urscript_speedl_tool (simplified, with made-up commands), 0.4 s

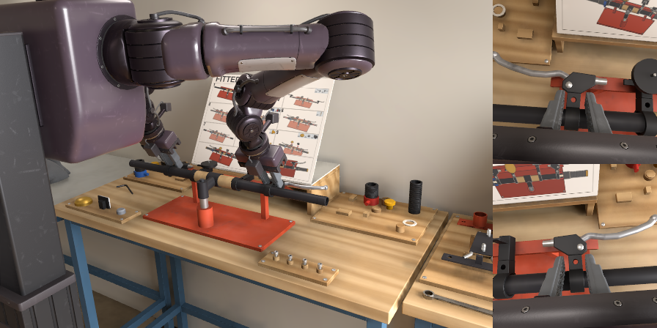R 43 420 1090, 29 86 43, 83 0 -56, 27. L -234 420 1280, 29 86 43, 83 0 -56, 27. Base. Camera 545, -2 32 95, 100 5 0

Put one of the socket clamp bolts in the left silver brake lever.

right: speedl(in_tool([0.019, 0.002, -0.032, 0.01, -0.08, 0.00]), a=5)
right: rq_move(193)
left: speedl(in_tool([0.021, -0.005, -0.038, 0.01, -0.14, -0.03]), a=5)
left: rq_move(193)
set_base([0.000, 0.000, 0.000])
